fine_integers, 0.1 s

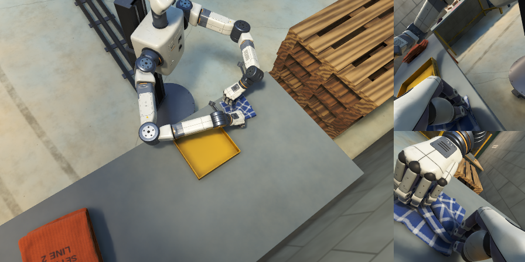R 585 -201 833, 12 15 -98, 61 77 19, 0, tips 15 40 124, 23 52 126, 4 44 124, -12 47 122, -28 49 109. L 488 -90 829, -7 -8 -99, 62 77 -11, 0, tips 15 -43 125, 23 -53 126, 5 -50 127, -13 -48 122, -28 -50 109. Base. Camera 613 -823 2006, -15 37 -91, 91 42 2
58453,-20058,83312,10081,28961,2860,0,1510,4004,12395,2329,5163,12600,430,4440,12393,-1241,4688,12196,-2760,4892,10875,48849,-9022,82886,-10326,-29195,1537,0,1521,-4330,12548,2274,-5321,12628,490,-5042,12722,-1289,-4840,12231,-2779,-4956,10927,0,0,0

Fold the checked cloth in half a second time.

58297,-20146,83089,10069,28869,2998,0,1681,5729,11705,2030,3955,12124,450,4306,12335,-1240,4764,12194,-2758,4920,10918,48717,-9144,82635,-10300,-29208,1544,0,1652,-6629,11722,2037,-4069,12136,470,-4256,12284,-1261,-4771,12172,-2767,-4970,10910,-2,-5,4
